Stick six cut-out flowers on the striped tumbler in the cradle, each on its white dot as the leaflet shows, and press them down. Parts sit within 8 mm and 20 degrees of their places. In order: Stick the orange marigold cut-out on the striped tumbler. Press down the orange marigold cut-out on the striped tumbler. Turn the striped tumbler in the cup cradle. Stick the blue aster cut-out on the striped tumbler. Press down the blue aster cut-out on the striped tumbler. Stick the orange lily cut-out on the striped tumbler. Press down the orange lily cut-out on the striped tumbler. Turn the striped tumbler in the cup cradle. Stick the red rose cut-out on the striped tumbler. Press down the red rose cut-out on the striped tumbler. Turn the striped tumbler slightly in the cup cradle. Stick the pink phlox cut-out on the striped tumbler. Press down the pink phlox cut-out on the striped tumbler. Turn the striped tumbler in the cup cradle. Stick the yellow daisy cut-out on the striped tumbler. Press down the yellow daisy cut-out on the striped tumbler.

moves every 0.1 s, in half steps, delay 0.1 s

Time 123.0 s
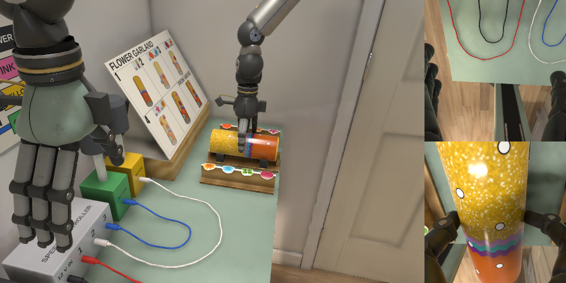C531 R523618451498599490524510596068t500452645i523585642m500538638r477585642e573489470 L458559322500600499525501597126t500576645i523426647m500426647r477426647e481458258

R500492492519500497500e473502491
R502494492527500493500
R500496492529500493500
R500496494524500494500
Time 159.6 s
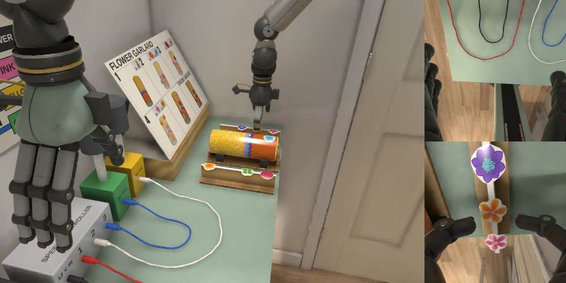C531 R538620479500600500524500597041t500470629i523603629m500529631r477603629e585488472 L458559322500600499525501597126t500576645i523426647m500426647r477426647e481458258

R502498499
hold
hold
hold
R501510498
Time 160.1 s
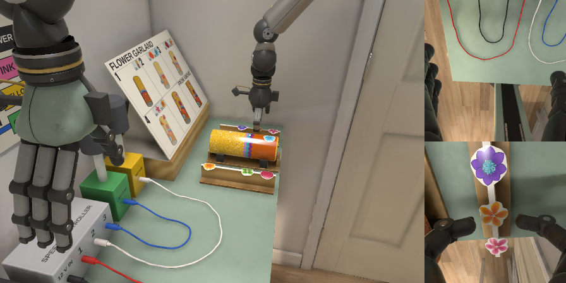C531 R538621479500600500524500597041t500470629i523603629m500529631r477603629e584489472 L458559322500600499525501597126t500576645i523426647m500426647r477426647e481458258

R501520498
R501516498
R501506498
R502502499
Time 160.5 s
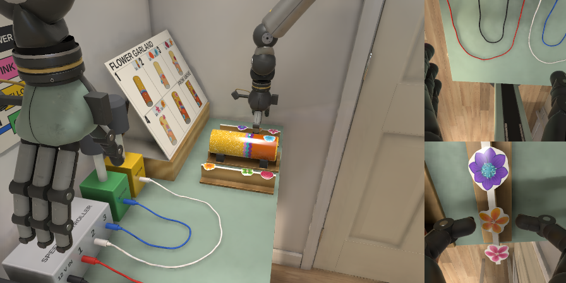C531 R537624479500600500524500597041t500470629i523603629m500529631r477603629e582491471 L458559322500600499525501597126t500576645i523426647m500426647r477426647e481459258

hold
hold
Rt500502500m500498500
Rt500505500m500495500
Rm500495500
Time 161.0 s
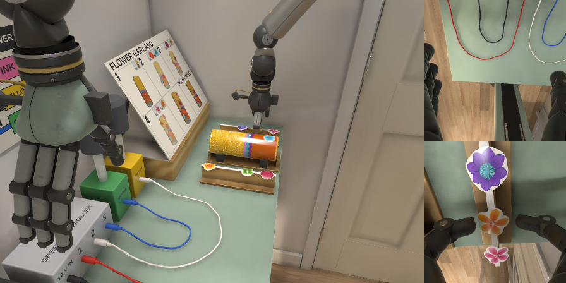C531 R538625479500600500524500597041t500470629i523603629m500529631r477603629e582491471 L458559322500600499525501597126t500576645i523426647m500426647r477426647e481458258

Rt500504500m500495500
Rt500501500m500495500
Rt500498500m500495500
Rm500495500
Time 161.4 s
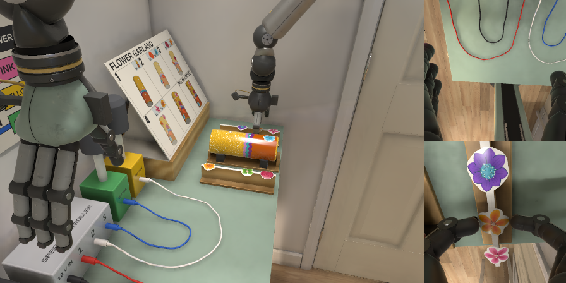C531 R537624479500600500524500597031t500474629i523603629m500523631r477603629e582491471 L458559322500600499525501597126t500576645i523426647m500426647r477426647e481458258

Rm500495500
R501498496t500501499m500499499
Rt500502499i500497503m500499499r500497503
Ri500495504r500495504
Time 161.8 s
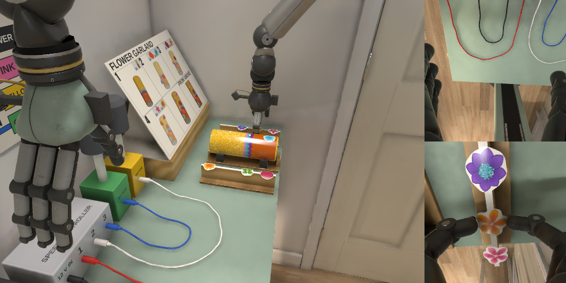C531 R537624479500600500525500597029t500473629i523603629m500519631r477603629e582491471 L458559322500600499525501597126t500576645i523426647m500426647r477426647e481458258

Rt500503500m500497499r500494505
hold
Ri500497502r500497502
R502498499
R502498501
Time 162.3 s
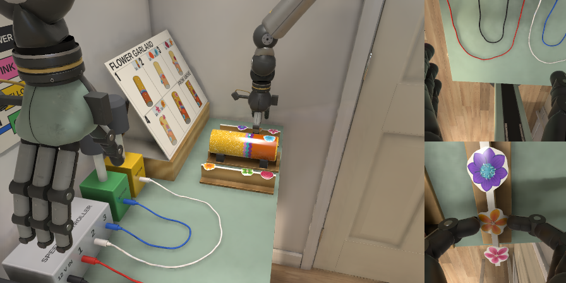C531 R537624479500600500524500597027t500475629i523597634m500520630r477596634e582491471 L458559322500600499525501597126t500576645i523426647m500426647r477426647e481458258

Ri500499501
Rm500498500
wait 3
Rm500499500
R502498499i500501500r500501500
hold
R502496499i500501499r500501500
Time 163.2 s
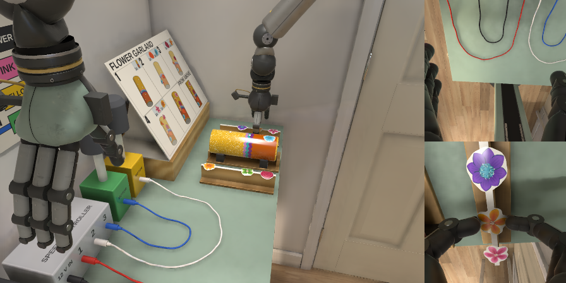C531 R537624479500600500524500597026t500475629i523596635m500518630r477596634e582491471 L458559322500600499525501597126t500576645i523426647m500426647r477426647e481459258

R502492499i500502499r500501499
R501490498t500502500m500498500r500503498
R501482498i500501499
R501460498
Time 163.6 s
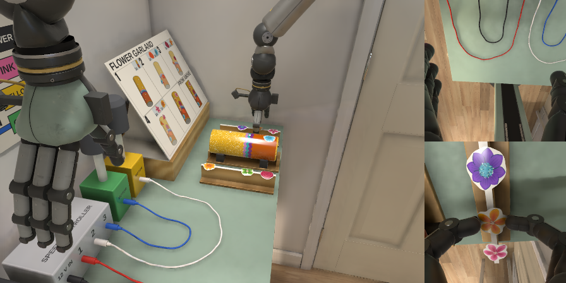C531 R537623479500600500524500597025t500475629i523598633m500518631r477597634e583491471 L458559322500600499525501597126t500576645i523426647m500426647r477426647e481459258

R499434496502500501500
R496420484502500499500m500497499
R492422469502500499500r500499500
R483440440504500499500
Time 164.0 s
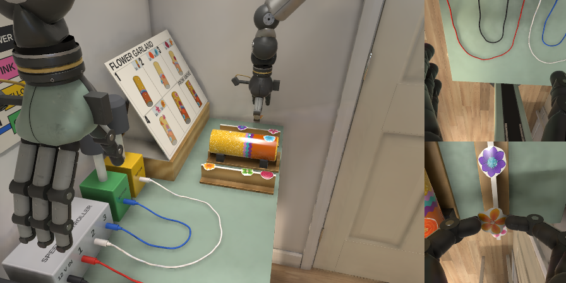C531 R537609477500600502524498597024t500476629i523597633m500518631r477599632e589484473 L458559322500600499525501597126t500576645i523426647m500426647r477426647e481458258

R475464417
R471482407502500499500e456502494
R472492410502500499500e444508491
R473498414502500499500e444508491
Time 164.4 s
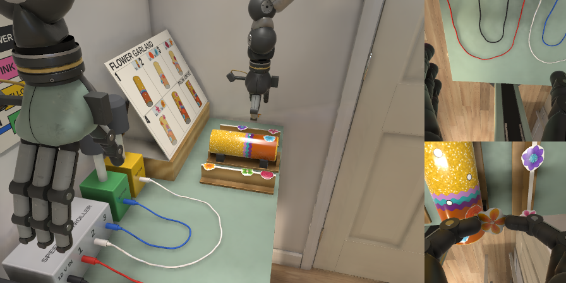C531 R531602460501600504524496597024t500476629i523597633m500518631r477598632e587482474 L458559322500600499525501597126t500576645i523426647m500426647r477426647e481458258

R480500426
R489498456
R498498483
hold
